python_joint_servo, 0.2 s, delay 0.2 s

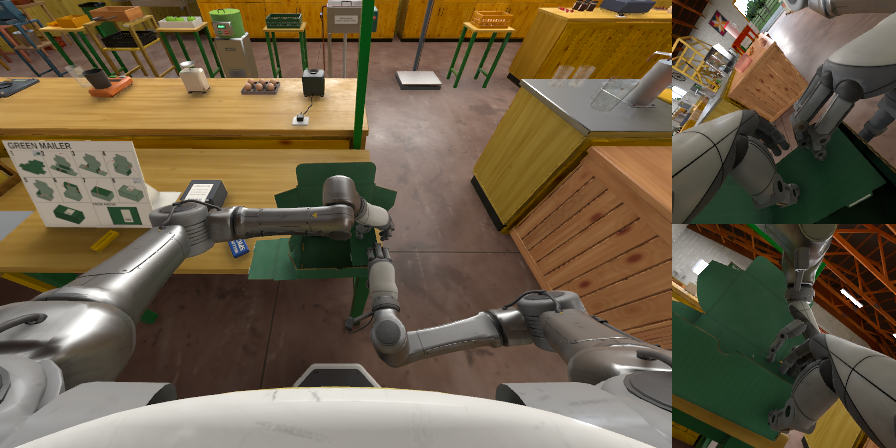R joints 29 39 -97 118 -54 -98 108, 452 -104 864, 69 0 -73, 73 -5 68, 58, tips 13 15 134, 25 85 135, 7 93 136, -11 87 131. L joints 57 26 -73 108 48 -56 4, 537 -113 885, 17 2 -99, -8 100 1, 52, tips 13 -17 134, 24 -85 135, 6 -84 136, -11 -85 131. Torso joints 771. Base. Head 0 52. Camera 130 -1 1463, 62 0 -78, 0 -100 0
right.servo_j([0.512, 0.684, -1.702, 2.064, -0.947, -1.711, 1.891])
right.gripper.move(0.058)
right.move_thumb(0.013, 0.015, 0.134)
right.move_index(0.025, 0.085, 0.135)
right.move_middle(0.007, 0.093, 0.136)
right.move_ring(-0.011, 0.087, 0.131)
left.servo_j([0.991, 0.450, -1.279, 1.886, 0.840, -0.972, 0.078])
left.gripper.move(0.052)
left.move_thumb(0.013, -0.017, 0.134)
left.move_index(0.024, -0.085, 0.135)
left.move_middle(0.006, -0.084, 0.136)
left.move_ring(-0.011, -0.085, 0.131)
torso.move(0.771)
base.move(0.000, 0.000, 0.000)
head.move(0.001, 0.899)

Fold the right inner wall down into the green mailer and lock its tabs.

right.servo_j([0.519, 0.842, -1.743, 2.217, -0.952, -1.643, 1.887])
right.gripper.move(0.068)
right.move_thumb(0.011, 0.008, 0.134)
right.move_index(0.025, 0.094, 0.135)
right.move_middle(0.006, 0.094, 0.135)
right.move_ring(-0.011, 0.095, 0.131)
left.servo_j([0.965, 0.439, -1.294, 1.854, 0.818, -0.944, 0.061])
left.gripper.move(0.039)
left.move_thumb(0.014, -0.022, 0.134)
left.move_index(0.024, -0.078, 0.136)
left.move_middle(0.006, -0.076, 0.136)
left.move_ring(-0.011, -0.079, 0.131)
head.move(0.003, 0.899)
